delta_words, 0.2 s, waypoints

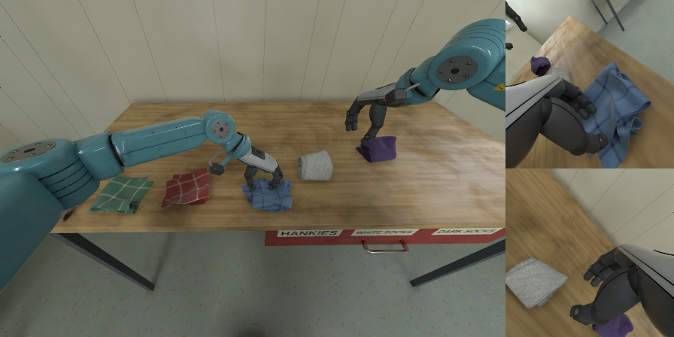R 270 264 395, 0 100 0, -18 -1 98, 44, tips 15 17 124, 21 76 125, 4 77 125. L 28 410 340, 1 100 0, -100 1 -7, 37, tips 15 -22 124, 21 -73 125, 4 -74 125. Base. Head 0 45. Camera 1227, 0 71 71, 100 0 0

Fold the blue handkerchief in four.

R right 0 open 1t500500500i500500500m500500500 L left 2 down 1 tipaway 0 close 31t502476493i499515497m500510498 B500500500
